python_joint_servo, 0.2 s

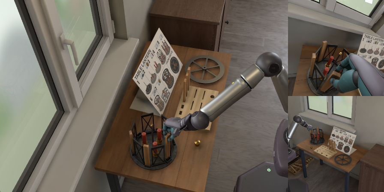R joints 12 39 45 94 -81 46 111, 639 151 215, 17 20 -97, 85 -53 5, 1, tips 16 35 124, 17 57 125, 7 45 63, -10 42 56, -22 42 51. Torso joints 594. Base. Camera 411 1055 1631, 22 -60 -77, -96 -28 -5
arm.servo_j([0.212, 0.676, 0.783, 1.649, -1.422, 0.803, 1.942])
arm.gripper.move(0.001)
arm.move_thumb(0.016, 0.035, 0.124)
arm.move_index(0.017, 0.057, 0.125)
arm.move_middle(0.007, 0.045, 0.063)
arm.move_ring(-0.010, 0.042, 0.056)
arm.move_little(-0.022, 0.042, 0.051)
torso.move(0.594)
base.move(0.000, 0.000, 0.000)

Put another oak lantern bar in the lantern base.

arm.servo_j([0.197, 0.685, 0.772, 1.652, -1.435, 0.808, 1.968])
arm.gripper.move(0.000)
arm.move_thumb(0.017, 0.046, 0.121)
arm.move_index(0.018, 0.047, 0.121)
arm.move_ring(-0.010, 0.043, 0.056)
arm.move_little(-0.021, 0.041, 0.052)
